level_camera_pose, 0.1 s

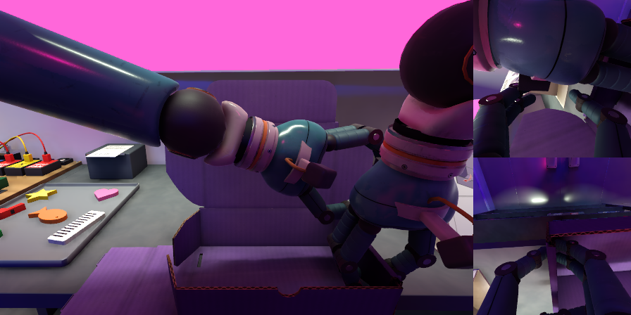R 153 212 216, -4 99 14, -100 -4 0, 5, tips 0 -12 144, 12 10 145, -12 10 146. L 171 119 270, 93 34 10, -34 94 -5, 52, tips 0 35 145, 12 -34 146, -12 -33 146. Base. Head 0 17. Camera 246, 0 30 96, 100 0 0
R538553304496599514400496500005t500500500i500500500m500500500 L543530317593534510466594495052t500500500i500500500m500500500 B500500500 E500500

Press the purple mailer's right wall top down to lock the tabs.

R538553304496599514400496500000t500504499i500494498m500496499 L543534316593534511466594495052i500499500m500499500
